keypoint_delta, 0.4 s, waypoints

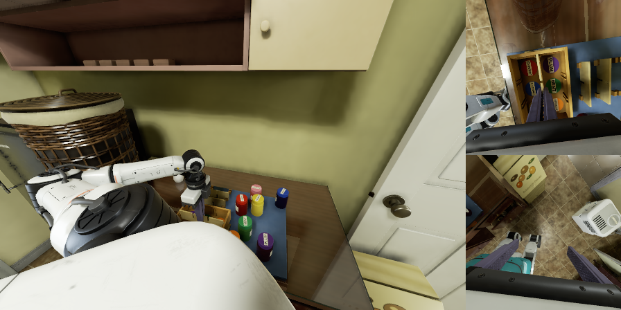R 303 190 -191, 0 100 0, 42 0 -91, 128. L -127 512 419, -1 100 0, 27 0 96, 3. Base. Head 65 29. Camera 582, 0 48 88, 100 0 0

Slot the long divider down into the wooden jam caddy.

R500500500 L500513500500501496502501504 B500500500 E499500
